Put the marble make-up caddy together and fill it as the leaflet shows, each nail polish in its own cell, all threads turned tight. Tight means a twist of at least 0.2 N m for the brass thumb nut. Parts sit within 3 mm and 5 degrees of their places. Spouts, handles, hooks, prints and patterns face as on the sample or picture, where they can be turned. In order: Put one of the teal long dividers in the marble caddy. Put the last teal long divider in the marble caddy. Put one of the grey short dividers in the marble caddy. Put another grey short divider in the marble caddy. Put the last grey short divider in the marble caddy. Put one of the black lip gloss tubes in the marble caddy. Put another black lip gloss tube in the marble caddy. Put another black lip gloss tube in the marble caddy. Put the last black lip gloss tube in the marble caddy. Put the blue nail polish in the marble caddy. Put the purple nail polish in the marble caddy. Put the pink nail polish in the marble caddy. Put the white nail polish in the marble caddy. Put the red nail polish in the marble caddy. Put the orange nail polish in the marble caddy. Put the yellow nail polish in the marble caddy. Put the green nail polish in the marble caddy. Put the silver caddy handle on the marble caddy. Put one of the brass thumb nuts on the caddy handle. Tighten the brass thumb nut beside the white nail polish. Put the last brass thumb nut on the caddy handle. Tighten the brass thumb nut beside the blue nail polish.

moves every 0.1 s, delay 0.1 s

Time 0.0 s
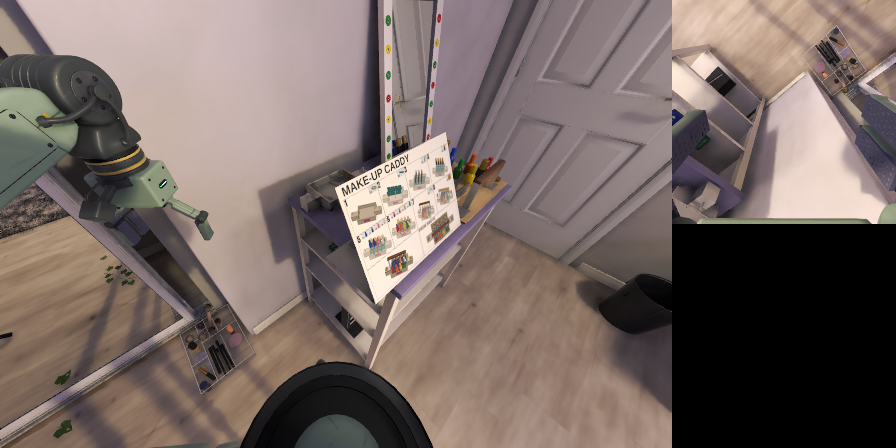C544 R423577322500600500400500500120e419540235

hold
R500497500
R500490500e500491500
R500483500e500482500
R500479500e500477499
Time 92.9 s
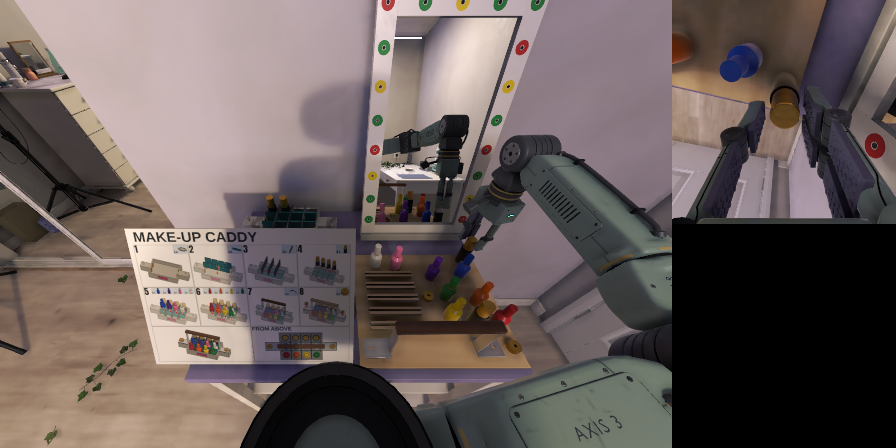C544 R593612353500600500475500597033e588563263

hold
R500500500
hold
R500500500500500500486
R500500500
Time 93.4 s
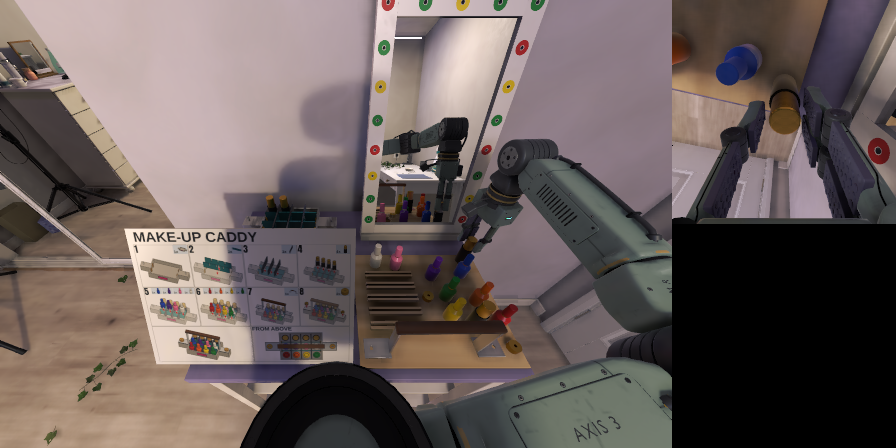C544 R593613353500600500475500597033e589563263

hold
hold
hold
hold
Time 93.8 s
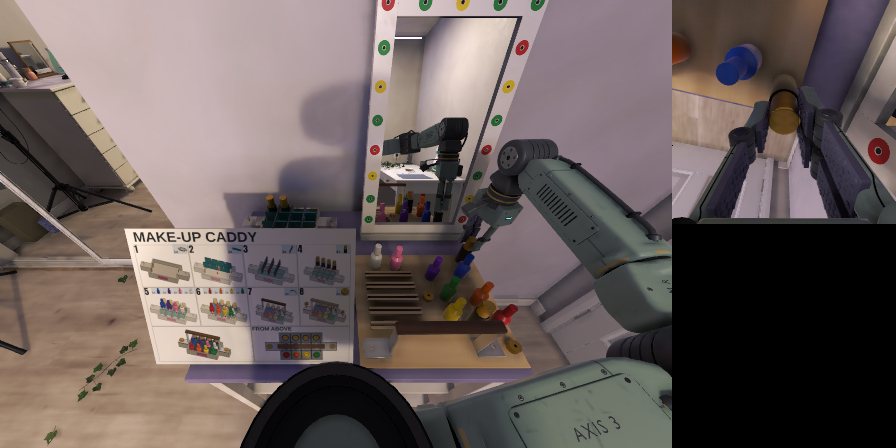C544 R593613353500600500475500597023e589563263

R500496500500500500495
R500490500
R493484501
R480479502e497486503
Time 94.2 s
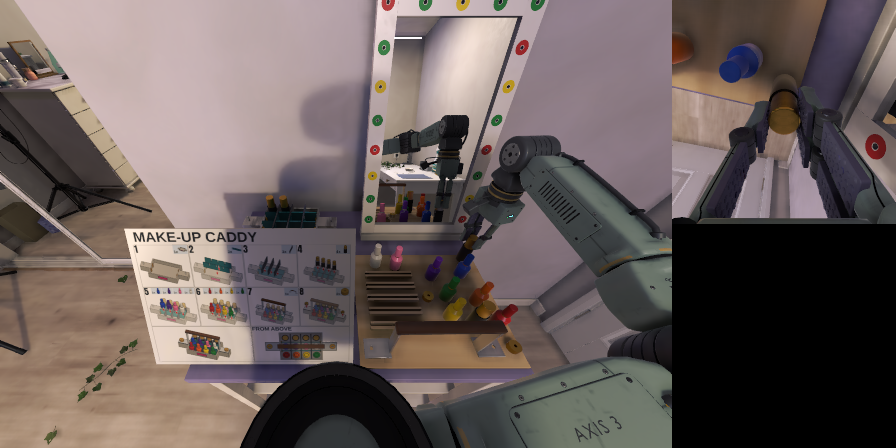C544 R593610353500600500475500597023e589563263

R464480504e496485505
R453487506e496489508
R446494506e496493512
R443496507e496495514
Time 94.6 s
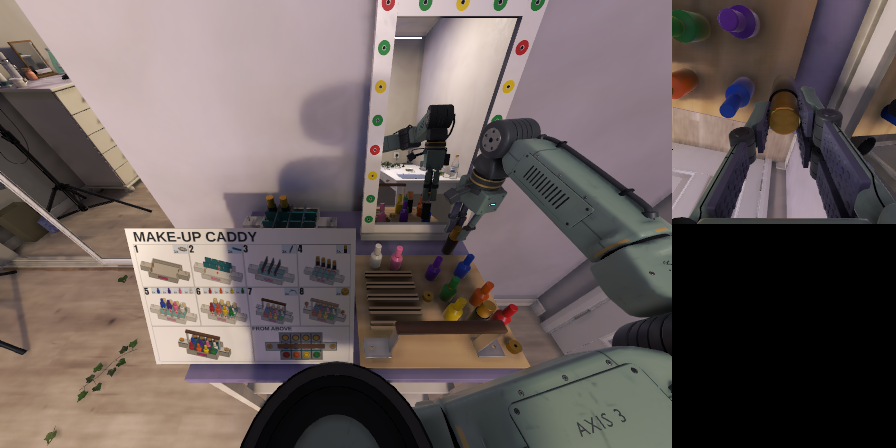C544 R578604355501600500475500597023e587558265

R443496506e495495517
R444497506e493494520
R445497507e492493521
R443496509e490493525
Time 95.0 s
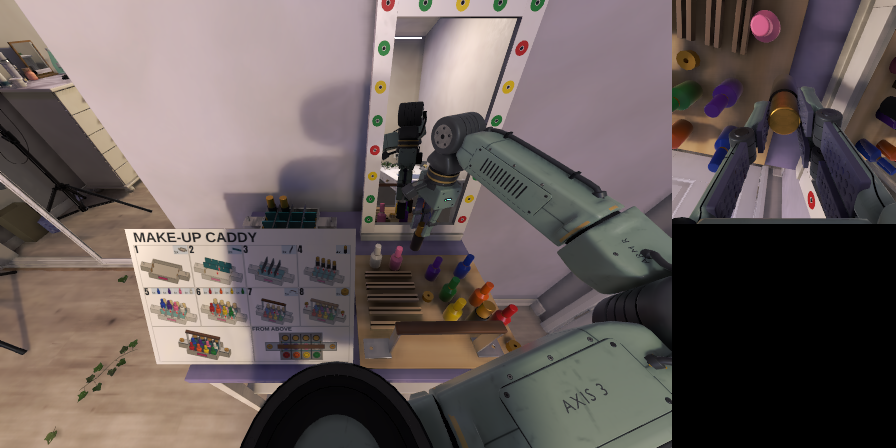C544 R555603357501600500475500597023e585555272

R444495511e487492530
R445496513e485494532
R446496516e481492535
R446496518e478493537
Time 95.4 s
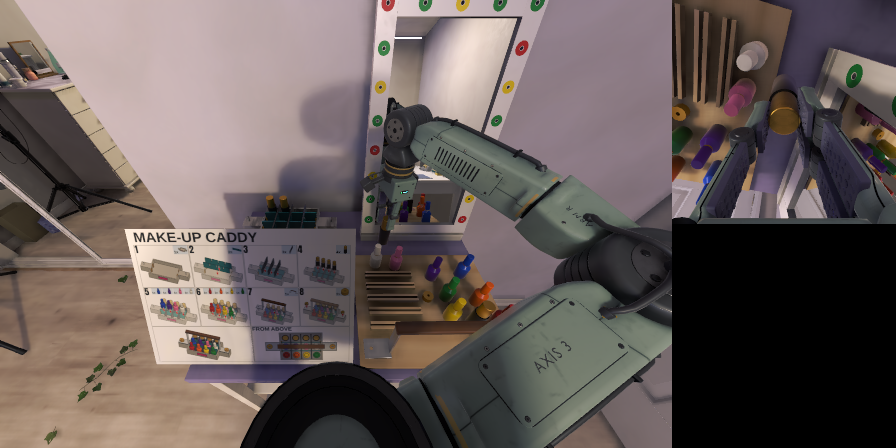C544 R532601361500600500475500597023e580552283

R447496520e475493538
R449496522e472494538
R450496525e469495538
R449496527e465497539
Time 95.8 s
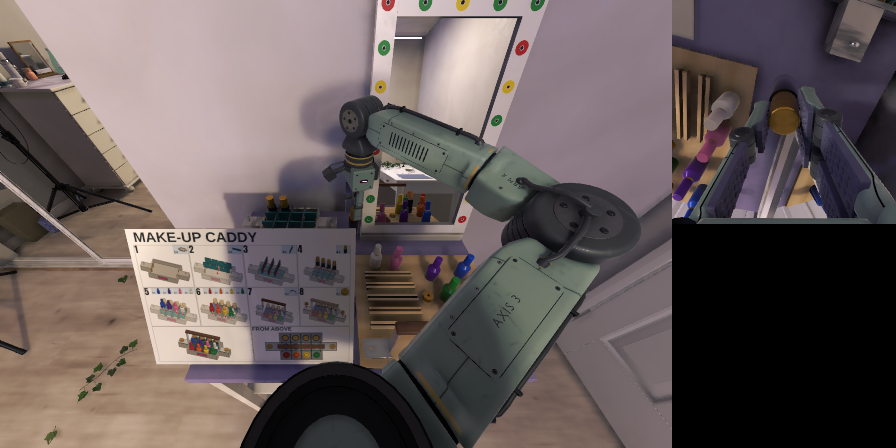C544 R510599370500600499475501597023e569549299

R451496529e462497537
R453496530
R453496532
R453496532
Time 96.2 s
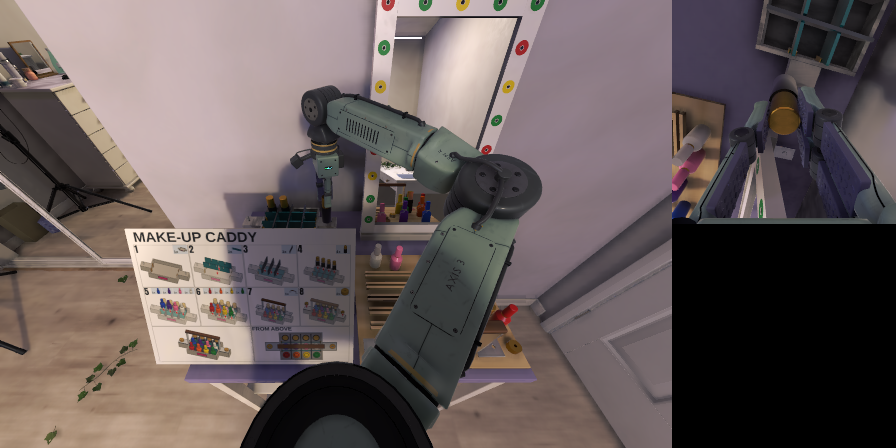C544 R490598381500600499475501597023e554548315

R456497530e454500527
R459497528e455500522
R467497522
R476498516
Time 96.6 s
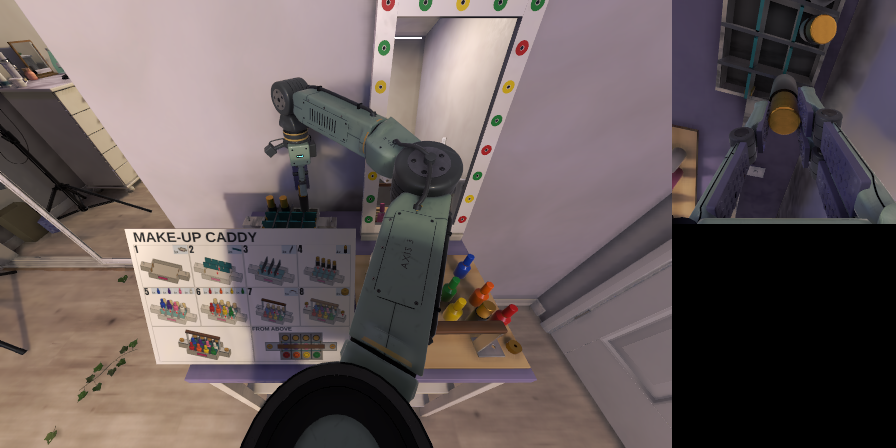C544 R472596393500600499475501597023e534548326

R488499509
hold
hold
hold
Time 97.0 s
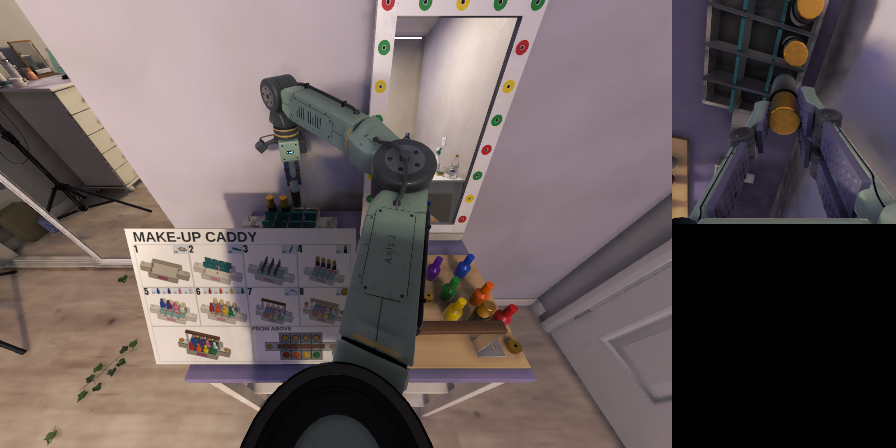C544 R468596396500600500475500597023e526549329

R500505500
R500512500
R501521500
R501527500
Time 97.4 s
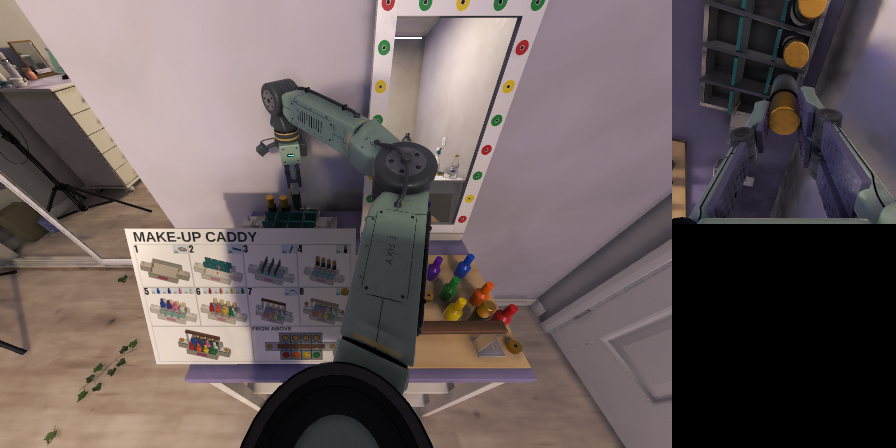C544 R468599396500600500475500597023e527550329

R501527500e504511503
R500524500e503508502
R500517500
R500511500
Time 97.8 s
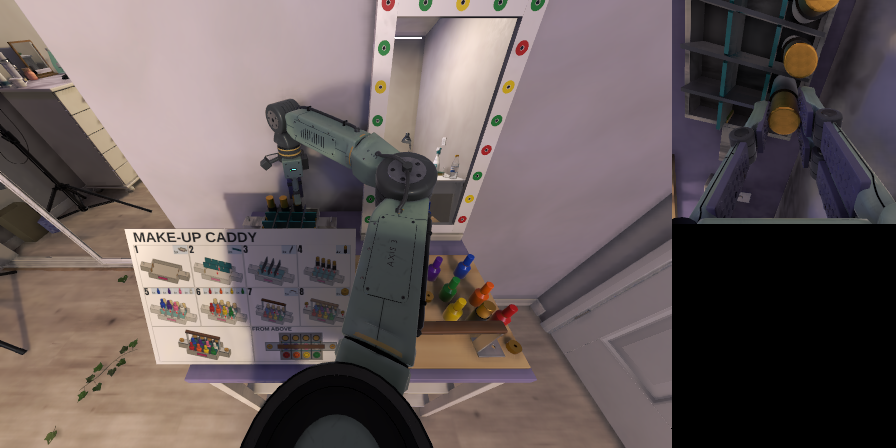C544 R468610396500600500475500597023e529555330

hold
R501501500
R500500500
hold
R500500500500500500510
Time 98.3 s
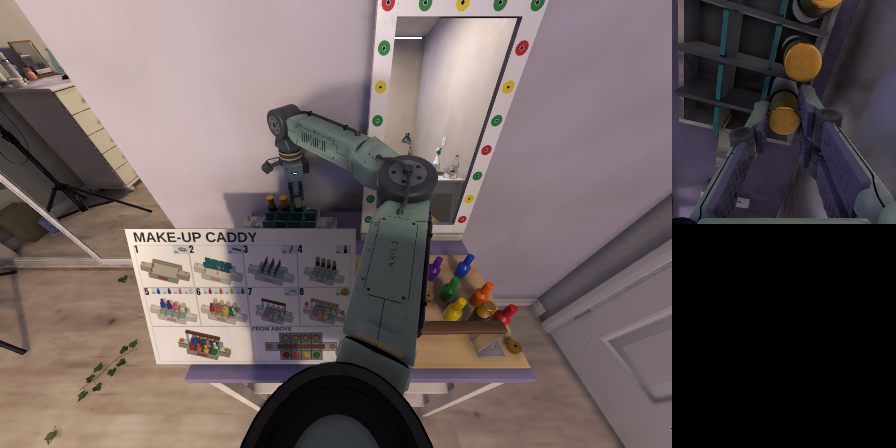C544 R468612396500600500475500597023e530556330

R500500500
hold
hold
hold
hold
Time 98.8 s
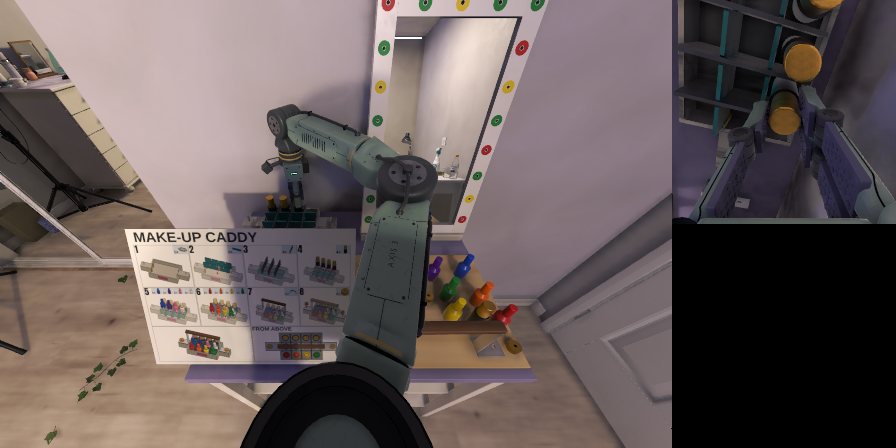C544 R468612396500600500475500597028e530556330

R500499500
R500494500
R501485500
R503471498
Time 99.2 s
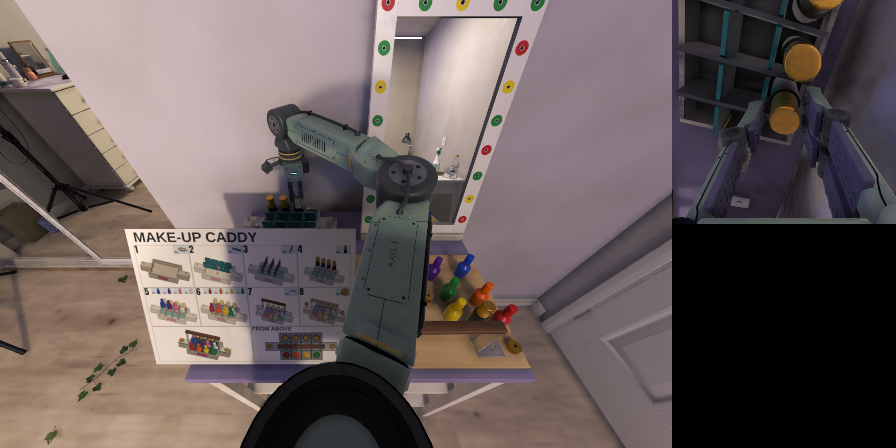C544 R468611396500600500475500597033e530556330

R507462494e503481493
R520466483e519479486
R533478473e537483478
R543491466
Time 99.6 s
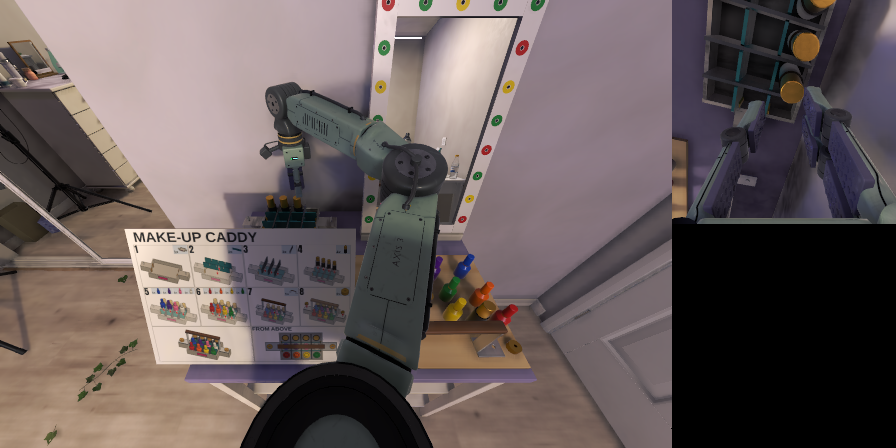C544 R471598393500600500475500597033e532549327

R545499464
R546504462
R546505463e545500464
R547504462e543499460
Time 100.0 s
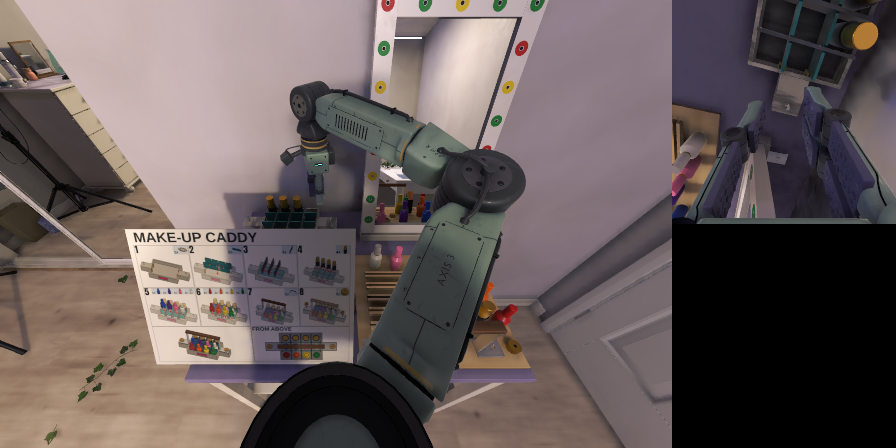C544 R489596379500600501475499597033e552547315

R546504463e539499458
R546504463
R546504463
R546504463
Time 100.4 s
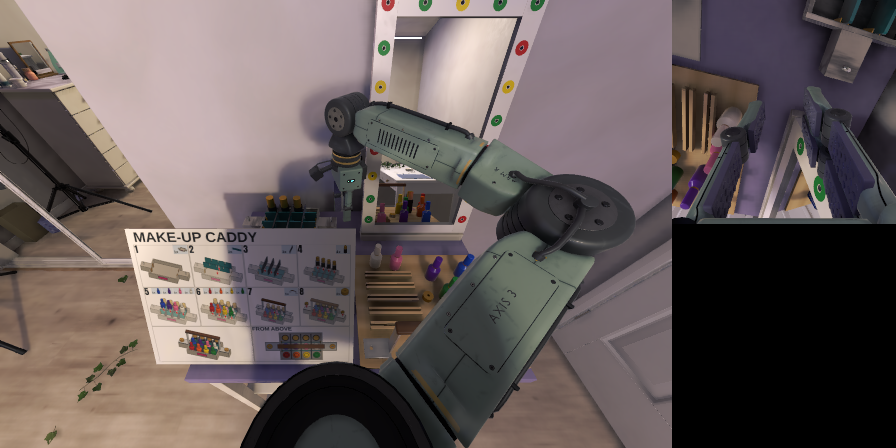C544 R508598364500600501475499597033e569547298

R546504463
R546504463e525507449
R546504463e521507448
R546504463e518509446
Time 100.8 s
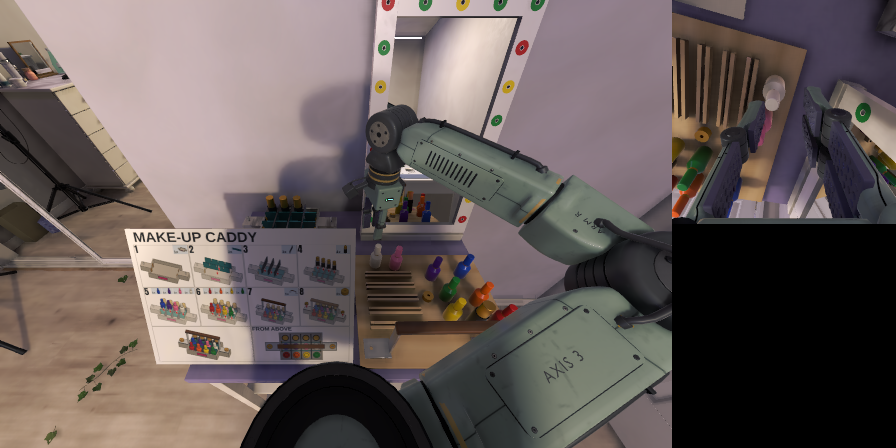C544 R527599349500600501475499597033e581551278

R546504463e514512447
R546504463e511512446
R545504464
R545504464e501502447
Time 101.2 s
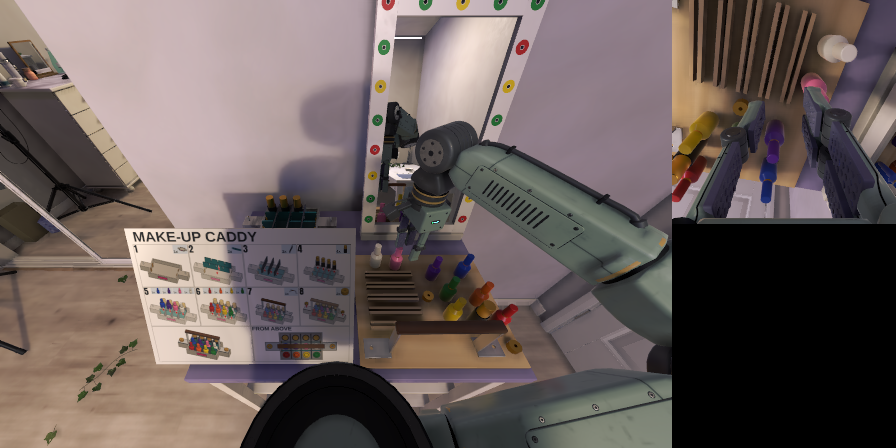C544 R546600334500600501475499597033e588555256

R546504462e496496443
R546503463e493497448
R544503464
R542504466e492508459
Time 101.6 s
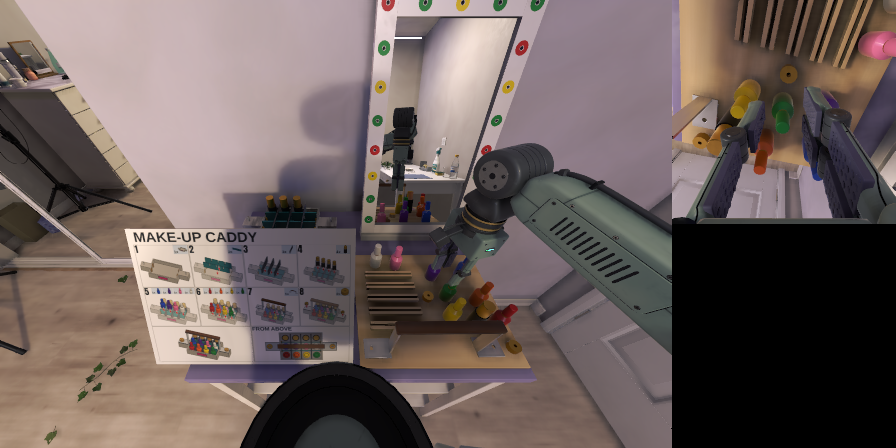C544 R564602319500600501475499597033e588556233

R539503469e488495462
R528502478e489489474
R518501486
R508501494
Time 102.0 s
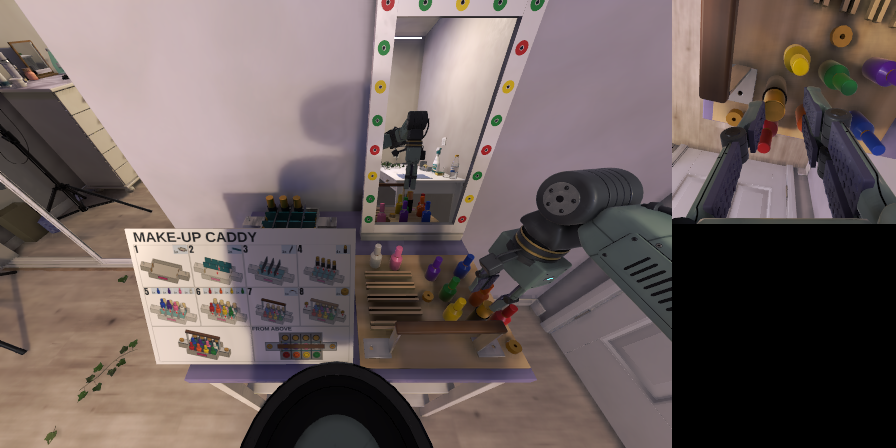C544 R580603307500600500475500597033e584556218

hold
hold
hold
R500504500
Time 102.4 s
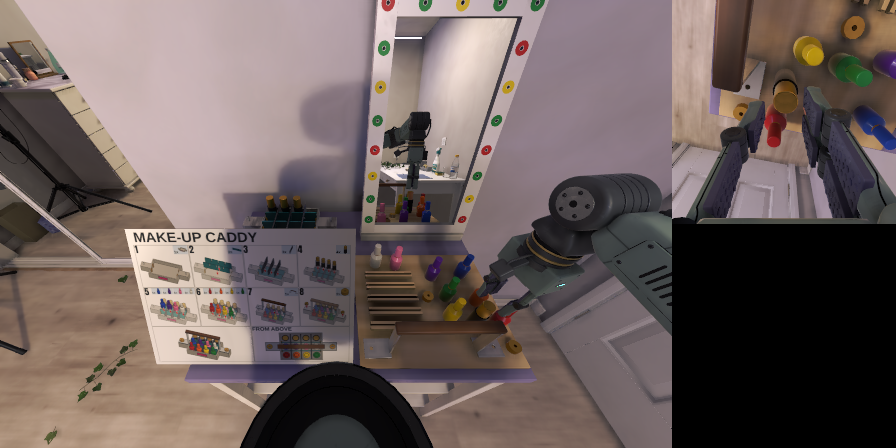C544 R582603306500600500475500597033e583556216

R501510500
R501517500
R500520501
R500518500500500499500
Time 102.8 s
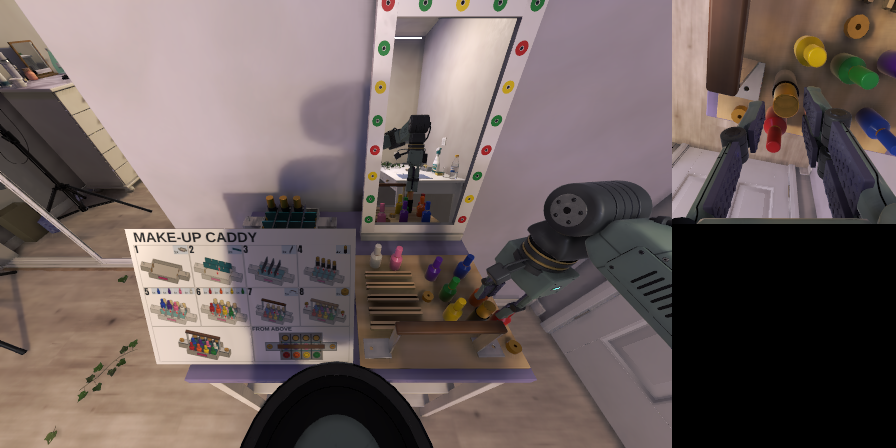C544 R582607306500600500475500597033e583558216

R500513500
R500507500
hold
hold
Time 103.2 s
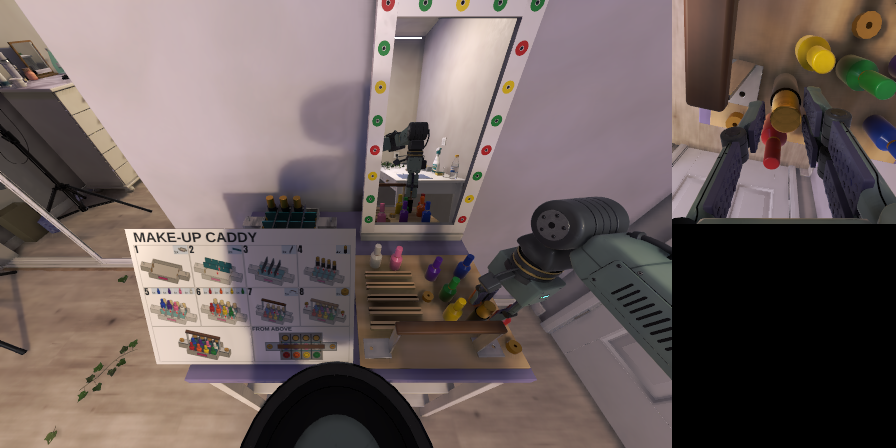C544 R582613306501600500475500597033e584561216

hold
R500499500500500500486
hold
hold
hold
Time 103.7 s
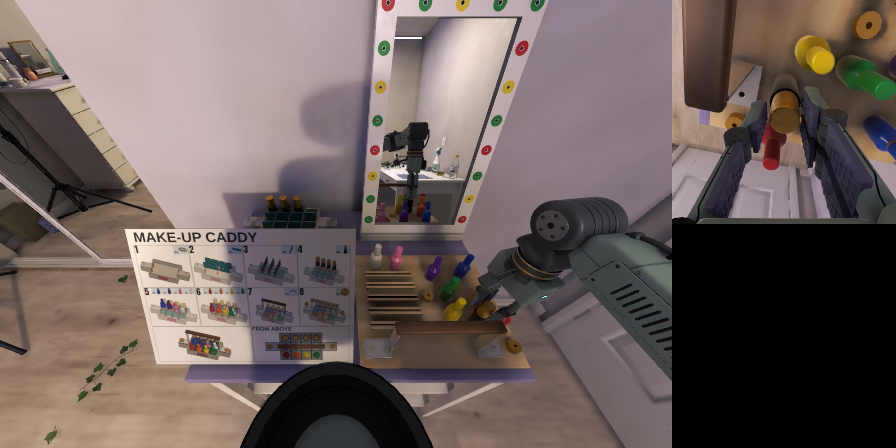C544 R582613306501600500475500597026e584561216

hold
hold
R500497500500500500495e499495500
R500490500e498491500
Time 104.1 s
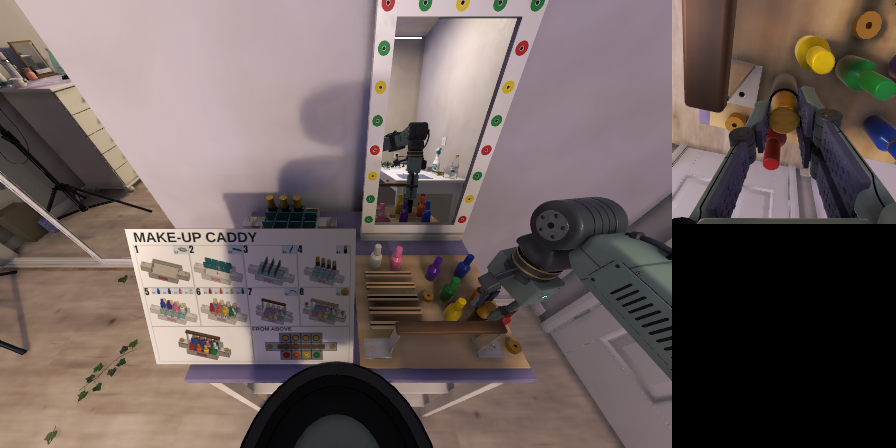C544 R582613306501600500475500597023e584561216

R500478500
R500464500
R496453503
R490448508e496471514
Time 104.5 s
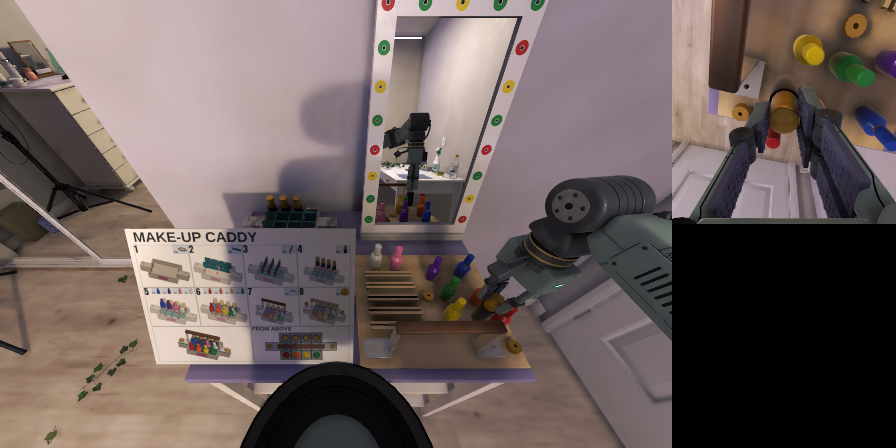C544 R582602306501600500475500597023e583557216

R480454518e498470523
R469466528e500472533
R461482535e502478539
R458495538e502483542
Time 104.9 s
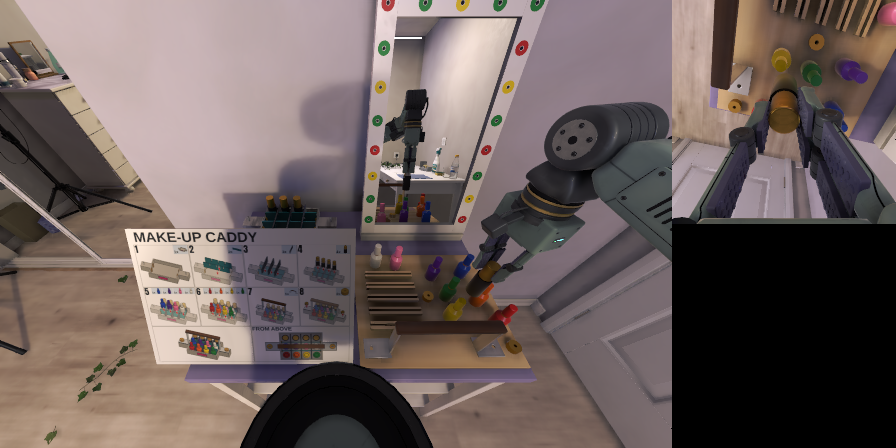C544 R572585314501600500475501597023e582545225

R456503539e503490545
R455506539e506503552
R455507539e504506554
R456506539e499501553
